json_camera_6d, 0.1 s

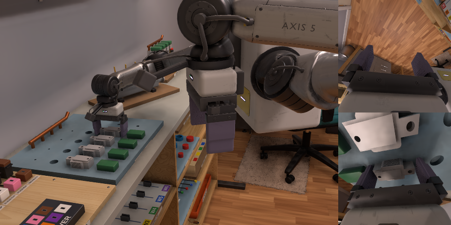R -210 66 1325, 5 93 38, -95 -7 29, 94. L 64 26 569, 5 93 37, -16 -36 92, 94. Base. Camera 1476, -5 -93 -37
{"right": {"position": [-0.210, 0.066, 1.325], "rotation": [-0.295, 0.374, -0.880, -0.954, -0.067, 0.291], "gripper": 0.094}, "left": {"position": [0.064, 0.026, 0.569], "rotation": [-0.986, 0.104, -0.130, -0.159, -0.358, 0.920], "gripper": 0.094}, "base": [0.000, 0.000, 0.000]}

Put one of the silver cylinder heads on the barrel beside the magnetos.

{"right": {"position": [-0.210, 0.066, 1.325], "rotation": [-0.295, 0.372, -0.880, -0.954, -0.066, 0.292], "gripper": 0.054}, "left": {"position": [0.064, 0.026, 0.568], "rotation": [-0.986, 0.104, -0.130, -0.159, -0.358, 0.920], "gripper": 0.094}, "base": [0.000, 0.000, 0.000]}
